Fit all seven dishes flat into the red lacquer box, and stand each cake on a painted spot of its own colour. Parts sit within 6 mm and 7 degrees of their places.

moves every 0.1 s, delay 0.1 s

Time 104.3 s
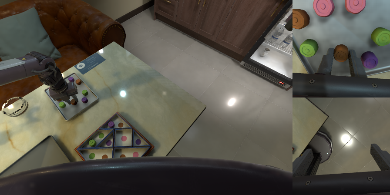C559 R606560338500600500600500502110e595494262 L399674347500600499593500538028e386562287

L510473489
L520475479
L531483469
L539492462
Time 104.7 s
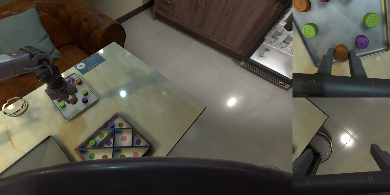C559 R606561338500600500600500502110e595494262 L405663341500600501592500539028e381557282

L543498458
L544500457
L544500458499501499500e501501502
L543499458
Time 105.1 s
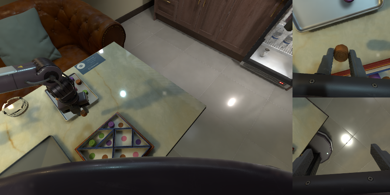C559 R606561338500600500600500502110e595494262 L425662323500600501592500538028e378557277

L543499458
L544500457500500500500
L544500457
L543500458
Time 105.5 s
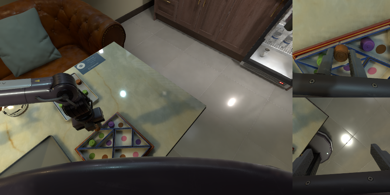C559 R606561338500600500600500502110e595494263 L444662305500600501593500538028e381559281

L543500459e527511530
L541500459e535511533
L537502463e538515530
L532503468
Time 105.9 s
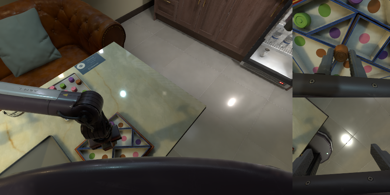C559 R606561338500600500600500502110e595494263 L462662287500600500593500538028e393565294

L524504476
L516505483500501500500
L508504491
hold
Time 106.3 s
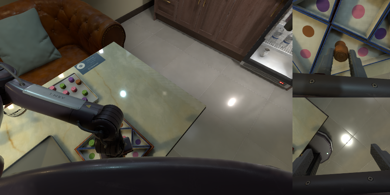C559 R605561338500600500600500502110e595494263 L472664277500600500593500537028e406572302

hold
hold
hold
hold
L498499499
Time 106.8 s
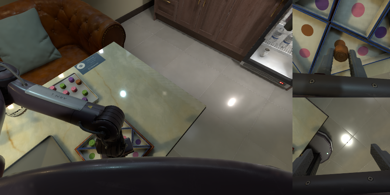C559 R605561338500600500600500502110e595494263 L472665277500600500593500537028e407572302

hold
L498500499
hold
hold
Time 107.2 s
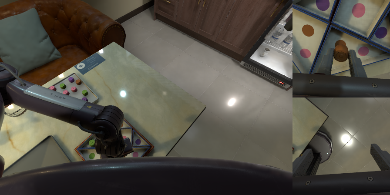C559 R605561338500600500600500502110e595494263 L472665277500600500593500537028e407572302

hold
L499506498
L499512498
L499513498500499499500
L499512498
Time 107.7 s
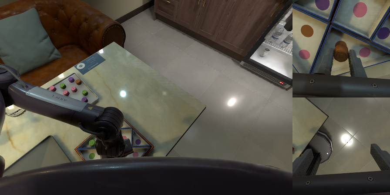C559 R605561338500600500600500502110e595494263 L472667277500600500593500537028e407574302

L499510499500500500500
L500507499500500500503
L500504499500500500500
hold
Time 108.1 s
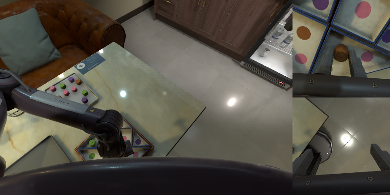C559 R605561338500600500600500502110e595494263 L472672277500600500593500538028e406576300

L499500499
hold
hold
hold
hold
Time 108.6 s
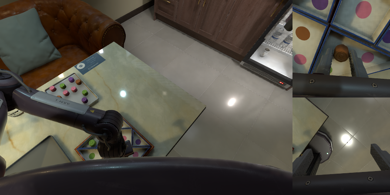C559 R605561338500600500600500502110e595494263 L472673277500600500593500538031e406577300

L499491499
L498482501
L492478511
L483479523500500500505
